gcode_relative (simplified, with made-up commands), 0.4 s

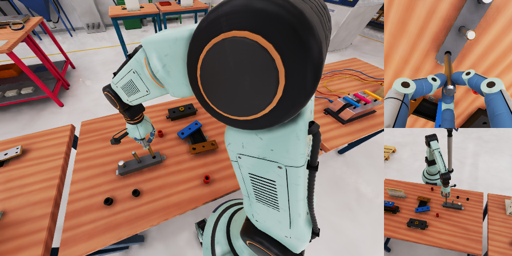R 393 255 173, 0 1 -100, 100 0 0, 9, tips 0 -10 145, 12 7 146, -11 6 146. Base. Head -20 52. Camera 40 184 658, 58 -21 -78, -35 -94 0

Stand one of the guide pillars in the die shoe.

G91 G1 X-0.5 Y-0.3 Z7.2 A0.0 B0.0 C0.0 S29.6
M100 (middle) 0.3 1.7 -0.5
